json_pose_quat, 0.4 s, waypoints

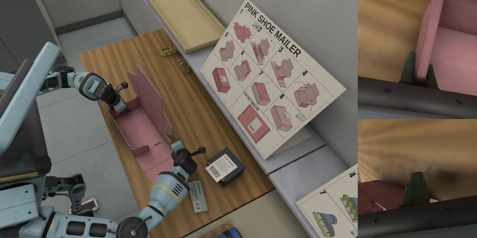R 660 -110 853, 23 73 -65, 21 -69 -69, 0. L 512 188 848, 39 5 -92, 12 -99 0, 9. Base. Camera 422 -605 1905, 24 50 -84, 90 -43 0
{"right": {"position": [0.660, -0.110, 0.853], "rotation": [0.392, -0.906, -0.053, -0.150], "gripper": 0.000}, "left": {"position": [0.512, 0.188, 0.848], "rotation": [0.012, -0.978, -0.056, -0.202], "gripper": 0.009}, "base": [0.000, 0.000, 0.000]}

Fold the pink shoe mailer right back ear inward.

{"right": {"position": [0.597, -0.112, 0.859], "rotation": [0.421, -0.896, -0.052, -0.128], "gripper": 0.002}, "left": {"position": [0.513, 0.188, 0.848], "rotation": [0.013, -0.977, -0.056, -0.206], "gripper": 0.007}}
